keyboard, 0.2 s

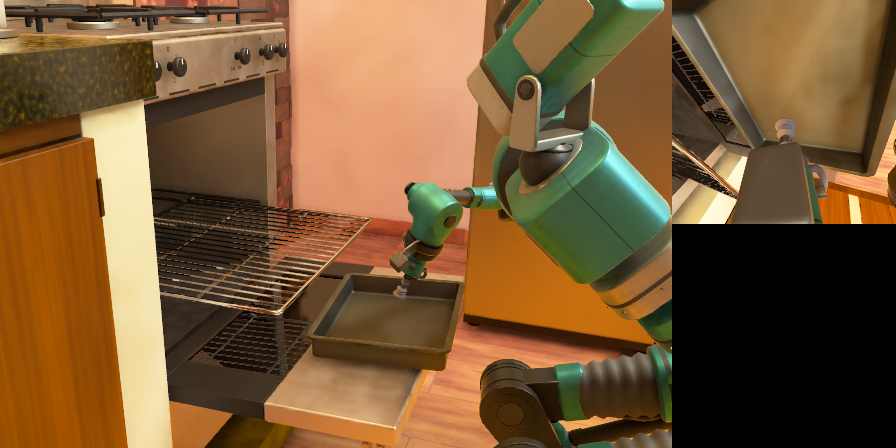R 122 523 1126, -31 94 14, 90 34 -28, 40. Camera 1006, 0 32 95, 100 -1 0

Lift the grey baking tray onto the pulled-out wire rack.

> d1 f1
